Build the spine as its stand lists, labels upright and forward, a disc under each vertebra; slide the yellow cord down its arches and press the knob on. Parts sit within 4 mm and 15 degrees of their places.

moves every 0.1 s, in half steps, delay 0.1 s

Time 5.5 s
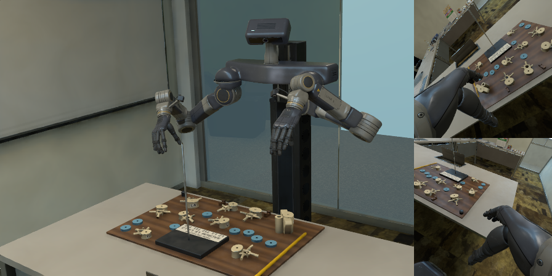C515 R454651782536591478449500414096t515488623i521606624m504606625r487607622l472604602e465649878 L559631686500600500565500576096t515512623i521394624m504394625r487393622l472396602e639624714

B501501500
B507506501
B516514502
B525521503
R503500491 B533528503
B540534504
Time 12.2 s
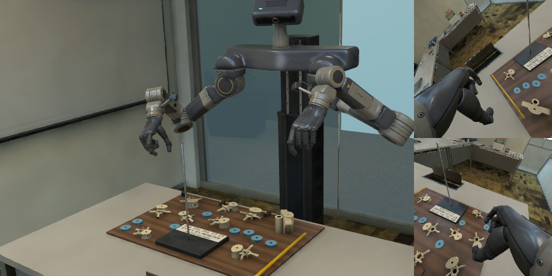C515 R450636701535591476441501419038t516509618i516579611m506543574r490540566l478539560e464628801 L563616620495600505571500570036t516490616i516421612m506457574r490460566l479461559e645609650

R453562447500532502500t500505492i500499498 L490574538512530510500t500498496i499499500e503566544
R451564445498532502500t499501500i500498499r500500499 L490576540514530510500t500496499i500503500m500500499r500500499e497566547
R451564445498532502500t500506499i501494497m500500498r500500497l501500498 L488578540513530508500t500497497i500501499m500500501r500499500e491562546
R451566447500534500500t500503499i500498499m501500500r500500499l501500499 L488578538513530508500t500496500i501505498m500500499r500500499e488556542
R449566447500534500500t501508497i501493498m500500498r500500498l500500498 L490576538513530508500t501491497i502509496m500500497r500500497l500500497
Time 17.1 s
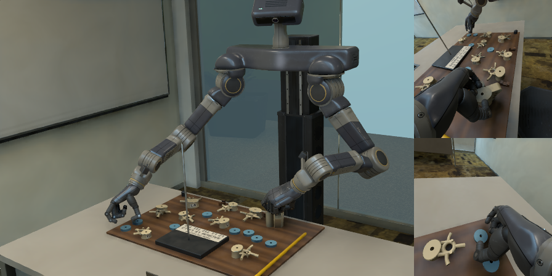C515 R417685665508591459402500480029t516517607i516577607m506543574r490540566l479539560e467640766 L550678658499590543600500501017t517476607i517430608m506457574r490460566l478461560e635648681

Li501506498l501500497
Lt501496498i501506498m500500497r500500497
Lt501494498i501506498m500500497r500500497l500500498
Li501507498m500500497r500500497l500500498
Lt500494498m500500497r500500497l501500498
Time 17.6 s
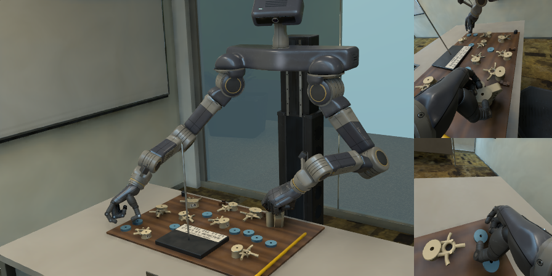C515 R417685665508591459402500480029t516517607i516577607m506543574r490540566l479539560e467640766 L550678658500590543600500501017t517476607i517432608m506456570r490460562l479461556e635648681

Lm500500497r500500497l501499498
L500488500
L498474500m500500497r500499497l500500498
L491458497498498500500
L483442495500492500500m500499497l500500498
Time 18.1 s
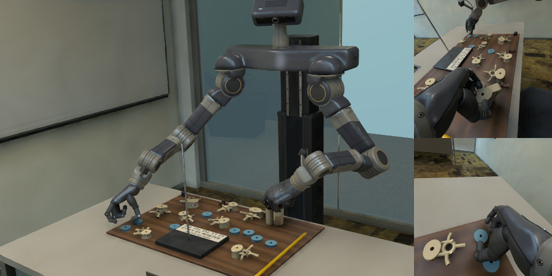C515 R417685665508591459402500480029t516517607i516577607m506543574r490540566l479539560e467640766 L550674658499591543600500501017t517476607i517432608m506456565r490460558l479460553e635647679

L468426491500486500500t500493497i501508496r500499499
L457418486500480500500t500491497i501509496l500499499e487474443
L449416484500478500500t500490496i501511495r499499499e482468434
L442414481500478502500t500489496i502512495r499499499l500499499e473464429
L440414479500476502500t501487495i503513494r499498499e465460429
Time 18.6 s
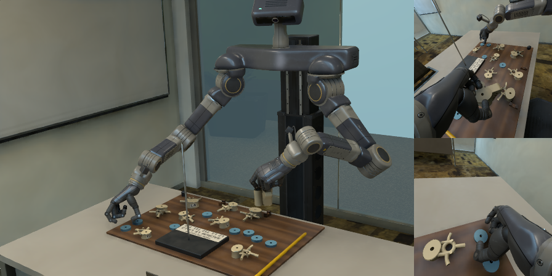C515 R417685665508591459402500480029t516517607i516577607m506543574r490540566l479539560e467639766 L538654654493591542599500517017t517476607i517432608m506455563r490459556l478459551e632641666

L440416481500476500500e461454429
L440416481500476500500e457448432
L440416481500476502500e451444435
L440416481500476502500e448442441
L440416479500476500500e445436446
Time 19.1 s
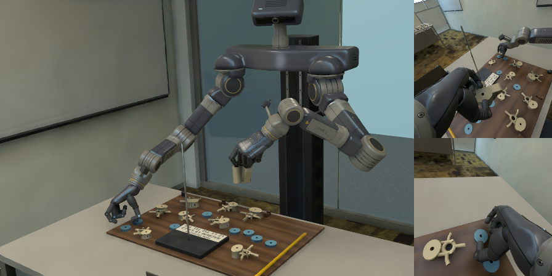C515 R417685665508591459402500480029t516517607i516577607m506543574r490540566l479539560e467640766 L519628647483591539591500541017t517476607i518432608m506455563r490457556l478459551e618624644

L440414479500476500500e440432453
L440416481500476500500e439428459
L440416481500476502500e438426467
L440416481498476502500e437426475
L440418481498476500500e432424482
